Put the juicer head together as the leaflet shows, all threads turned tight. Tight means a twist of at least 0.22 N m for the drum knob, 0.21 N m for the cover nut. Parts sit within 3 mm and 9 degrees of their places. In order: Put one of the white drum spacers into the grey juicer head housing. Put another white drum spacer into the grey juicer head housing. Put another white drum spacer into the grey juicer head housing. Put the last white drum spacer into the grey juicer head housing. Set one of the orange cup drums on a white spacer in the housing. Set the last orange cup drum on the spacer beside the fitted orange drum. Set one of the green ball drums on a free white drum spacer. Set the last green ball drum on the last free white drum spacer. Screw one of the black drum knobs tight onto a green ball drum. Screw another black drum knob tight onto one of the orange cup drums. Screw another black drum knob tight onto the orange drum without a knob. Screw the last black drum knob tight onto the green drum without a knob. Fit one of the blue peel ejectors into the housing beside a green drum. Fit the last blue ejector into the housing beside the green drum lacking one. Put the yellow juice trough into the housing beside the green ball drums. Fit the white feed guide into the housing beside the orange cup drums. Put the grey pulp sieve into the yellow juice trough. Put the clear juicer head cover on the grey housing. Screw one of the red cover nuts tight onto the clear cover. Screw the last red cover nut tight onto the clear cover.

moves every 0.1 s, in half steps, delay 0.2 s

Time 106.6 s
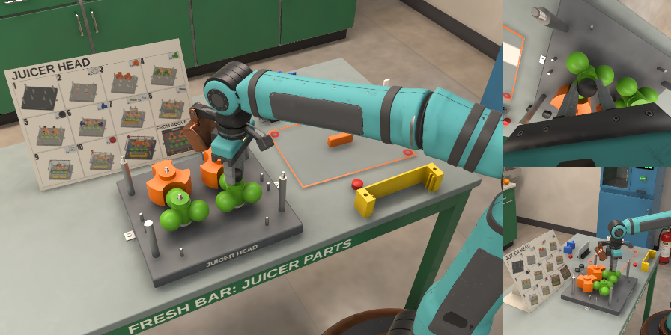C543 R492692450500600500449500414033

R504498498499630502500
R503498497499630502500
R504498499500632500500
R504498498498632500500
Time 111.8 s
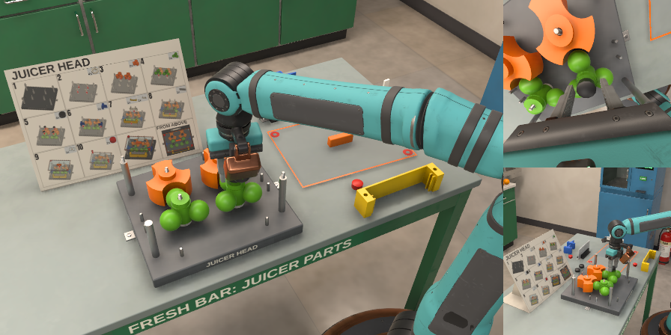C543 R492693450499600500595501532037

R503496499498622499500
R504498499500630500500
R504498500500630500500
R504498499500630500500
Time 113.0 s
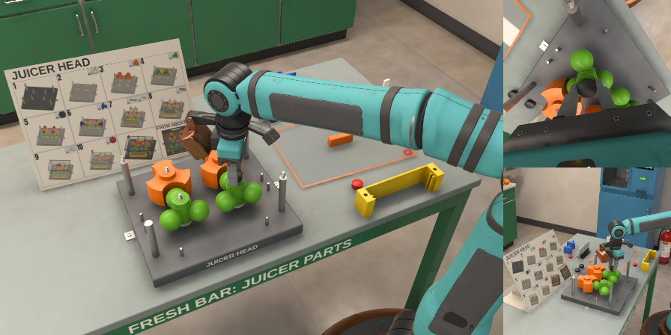C543 R492693450499600500476500403033

R503496498500630500500
R504496499500630500500
R504498498497630500500
R505498498497630501500
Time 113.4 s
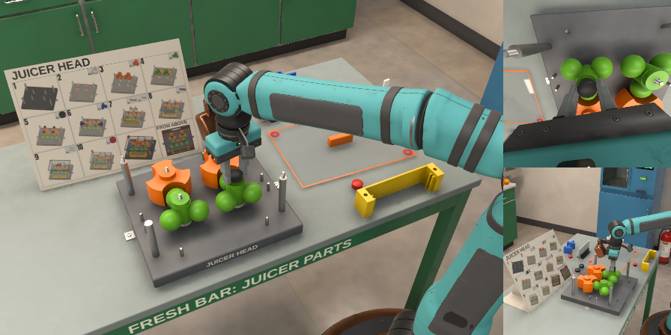C543 R492693450499600501413500450033

R505496497498630502500
R504496498500628500500
R504496497500628500500
R504496498500630500500
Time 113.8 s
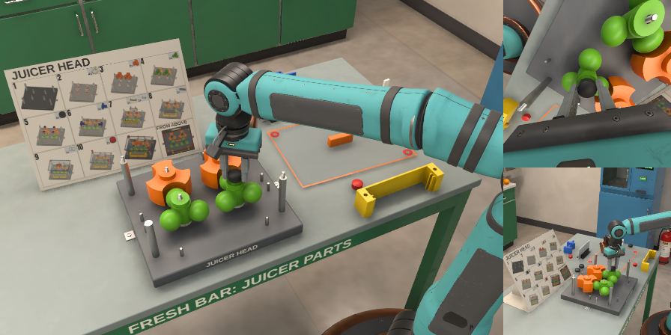C543 R492693450499600500404499529033

R503496498498630501500
R504496499499630501500
R504496498499630502500
R503496499498616499500
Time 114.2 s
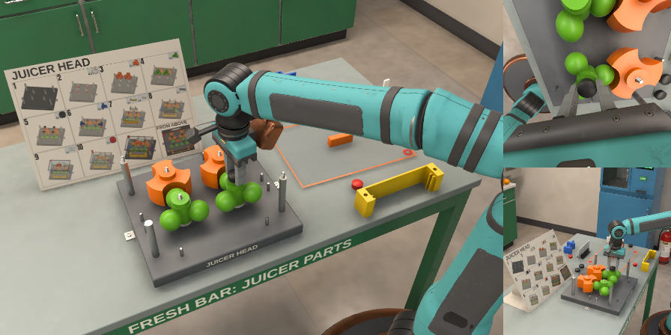C543 R492693450499600500456499590033

R504496499498576500500
hold
hold
hold
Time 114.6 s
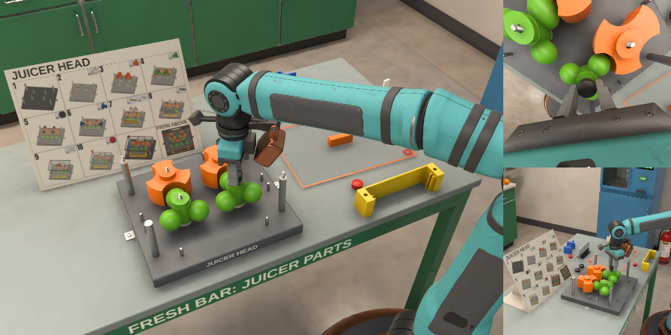C543 R492693450499600500517500599033

R502498500500500500500
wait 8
R502498500500458500516
R504496499500416500500
R504496498500384500500
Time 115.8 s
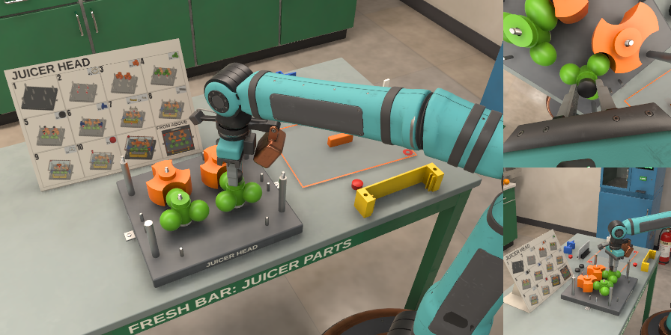C543 R492693450499600501517500599033

R502496498500376500500
R502498499500374500500
R501498498501372498500
R501498498503372500500
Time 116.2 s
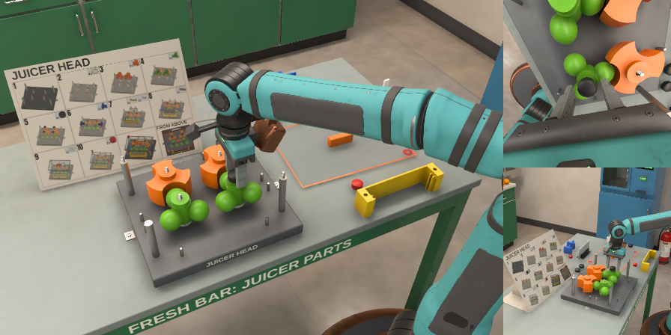C543 R492693450499600500449500586049

R501498499501372501500
R503498498501372502500
R504498499500370500500
R502498498502370500500
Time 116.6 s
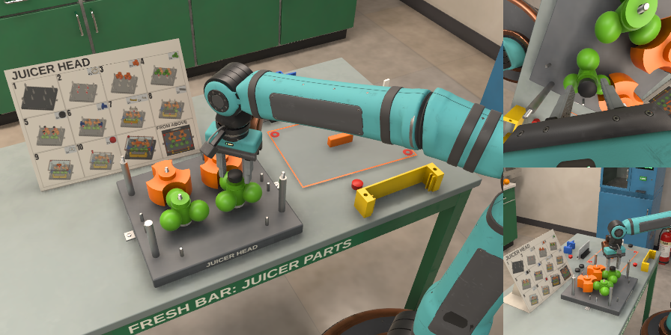C543 R492693450500600500403500523049

R500498500502372500500
R501498498500372500500
R503498499500372500500
R503498500500372500500
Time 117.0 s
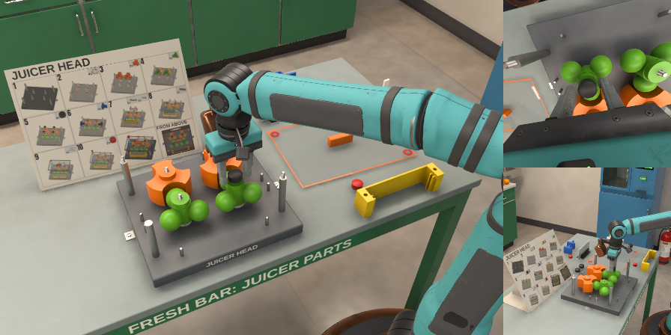C543 R492693450500600500417500445049

R502498499500372500500
R502496499500372500500
R502498499500370500500
R502498500500370500500
